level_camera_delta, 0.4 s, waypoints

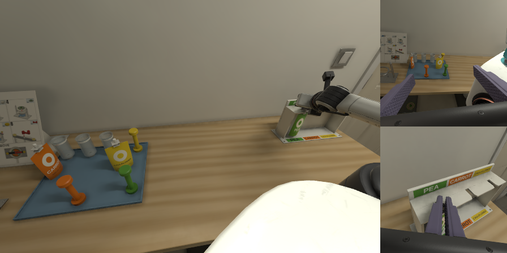R 519 332 607, 40 52 76, 88 0 -47, 6. L -253 46 -216, 1 34 94, 97 -25 7, 128. Base. Head -43 36. Camera 1371, 0 59 81, 100 0 0

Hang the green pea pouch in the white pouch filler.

R497500519 L500500500 B500500500
